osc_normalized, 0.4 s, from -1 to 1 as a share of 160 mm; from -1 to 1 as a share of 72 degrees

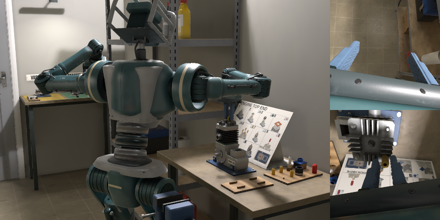R 533 -163 234, 0 0 -100, 26 97 0, 21. L 339 530 422, 46 49 -74, 72 -69 0, 95. Base. Camera -1178 -864 612, 83 52 -18, 53 -85 -1

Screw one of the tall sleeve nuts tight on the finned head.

[0.000, 0.000, 0.000, 0.000, -0.001, 0.269, 0.88, 0.000, 0.000, 0.000, 0.000, 0.000, 0.000, -0.73, 0.000, 0.000, 0.000]
